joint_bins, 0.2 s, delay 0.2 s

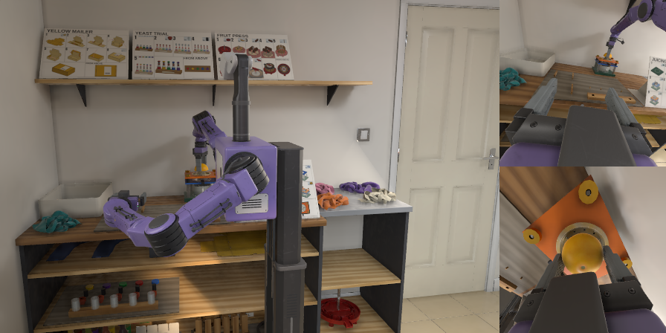R joints 147 55 -81 51 52 -86 -45, 146 -828 1031, 0 -1 -100, -39 -92 1, 76. L joints 61 28 101 95 -14 -36 -83, 458 -136 1053, -9 -100 0, -100 9 0, 94. Torso joints 780. Base. Camera 267 1318 1417, -18 -97 -17, -98 19 0

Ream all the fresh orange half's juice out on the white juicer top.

121 128 127 126 136 124 212 185 128 128 128 128 128 128 128 255 128 128 128 128
